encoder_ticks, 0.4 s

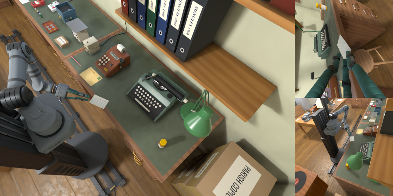R joints -102 38 77 133 109 -67 -86, 304 149 33, 63 -62 -46, -75 -33 -58, 22. Torso joints 761. Base. Camera 242 -512 1057, 34 32 -88, 75 -66 5
891,2476,2929,3561,3290,1281,1066,22,761,0,0,2048

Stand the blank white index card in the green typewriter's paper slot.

923,2237,3115,3406,3541,1222,965,22,761,0,0,2048
